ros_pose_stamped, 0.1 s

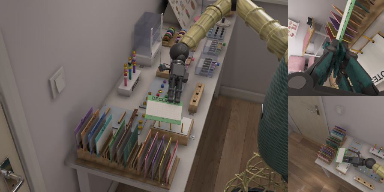R 548 -21 186, -8 91 -41, 22 -39 -89, 2. Base. Camera 425 1062 1091, 17 -75 -64, -97 -23 1
pose: {position: {x: 0.5477, y: -0.0212, z: 0.1856}, orientation: {x: -0.833, y: -0.112, z: -0.028, w: 0.541}}
gripper: {position: 0.0021}
base: {forward: 0.0000, left: 0.0000, turn_left: 0.000}

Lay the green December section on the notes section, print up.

pose: {position: {x: 0.5280, y: -0.0391, z: 0.1674}, orientation: {x: -0.812, y: -0.046, z: -0.029, w: 0.581}}
gripper: {position: 0.0000}
base: {forward: -0.0001, left: 0.0000, turn_left: 0.000}
